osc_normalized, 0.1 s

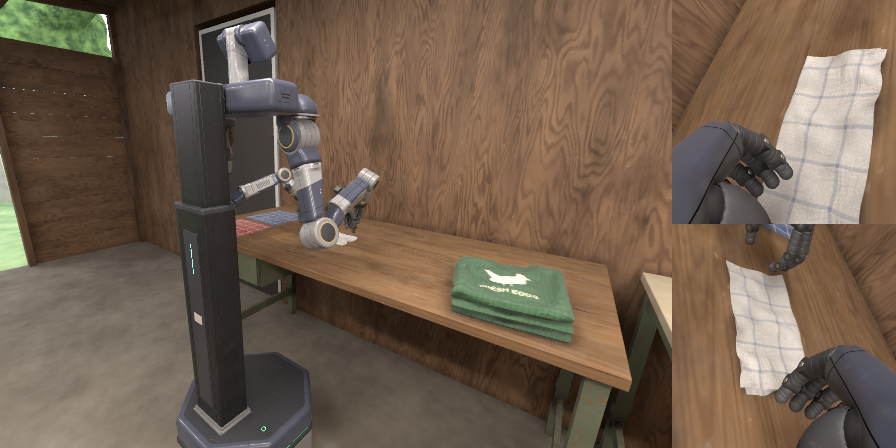R 381 -209 897, 0 0 -100, 58 82 1, 46, tips 15 17 124, 21 78 125, 4 79 125, -13 79 122, -28 81 110. L 438 77 866, 0 0 -100, -67 75 0, 47, tips 15 -16 124, 21 -78 125, 4 -78 125, -13 -78 121, -28 -80 110. Base. Camera -634 -905 1243, 77 58 -26, 61 -79 2

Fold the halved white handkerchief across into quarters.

[-0.022, -0.054, 0.014, 0.002, -0.002, -0.081, 0.02, 0.000, 0.000, 0.000, 0.000, -0.007, 0.000, 0.000, 0.000, 0.000, 0.000, 0.000, 0.000, 0.000, 0.000, 0.000, 0.013, 0.000, -0.004, -0.001, 0.002, 0.098, 0.01, 0.000, 0.000, 0.000, 0.000, 0.000, 0.000, 0.000, 0.000, 0.000, 0.000, -0.008, 0.000, -0.001, -0.008, 0.000, 0.000, 0.000, 0.000]
